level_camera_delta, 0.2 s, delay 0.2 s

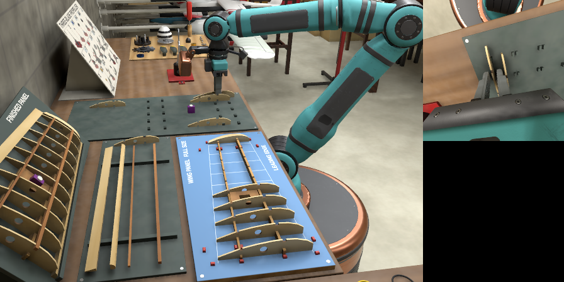R 22 519 1287, 0 100 0, 15 0 -99, 16. Camera 538, 0 49 87, 100 0 0

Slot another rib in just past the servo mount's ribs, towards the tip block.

R500501500500500500484
